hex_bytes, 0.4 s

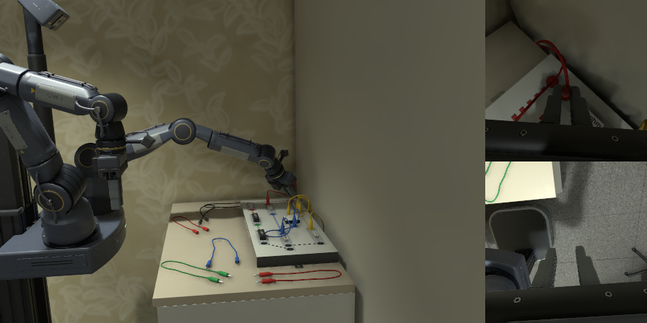R -308 305 1061, 0 100 0, 8 0 -100, 25. L 174 495 1772, 45 77 46, 71 0 -70, 11. Base. Camera 1371, -1 20 98, 100 3 0

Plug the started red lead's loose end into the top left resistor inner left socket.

800800800800800800C5D7B27FF85C800800800FFE800800800
